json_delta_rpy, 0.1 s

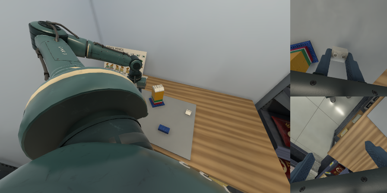R 346 -102 388, 0 0 -100, 0 100 0, 110. L 258 504 144, -1 0 -100, -75 66 0, 30. Base. Head 60 43. Camera 70 72 573, 36 63 -69, 87 -50 0

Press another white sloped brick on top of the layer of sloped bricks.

{"left": {"position": {"x": 16.9, "y": -0.9, "z": 9.7}, "rotation": {"roll": 0.0, "pitch": 0.0, "yaw": -6.5}, "grip": 0.00}}
